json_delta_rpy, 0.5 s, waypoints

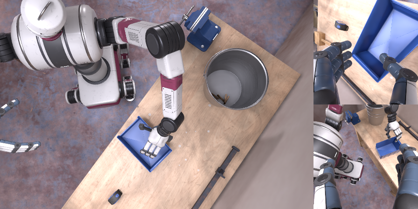R 420 -65 1461, -23 73 -65, 95 30 -1, 126, tips 0 -75 145, 23 74 147, 0 74 147, -23 74 147. L 557 294 1085, 38 -46 -80, -74 37 -56, 57, tips 0 38 145, 23 -37 146, 0 -37 147, -23 -37 147. Camera 508 328 2251, -11 2 -99, 16 99 1

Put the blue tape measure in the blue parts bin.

{"right": {"position": {"x": -0.3, "y": -0.8, "z": 0.2}}, "left": {"position": {"x": 103.0, "y": -89.5, "z": -8.6}, "rotation": {"roll": -10.0, "pitch": 18.3, "yaw": 25.2}, "thumb": {"thumb_x": 0.0, "thumb_y": 0.4, "thumb_z": -0.3}, "index": {"index_x": 0.0, "index_y": 0.3, "index_z": 0.0}, "middle": {"middle_x": 0.0, "middle_y": -0.4, "middle_z": -0.1}, "ring": {"ring_x": 0.0, "ring_y": 0.4, "ring_z": 0.0}}}
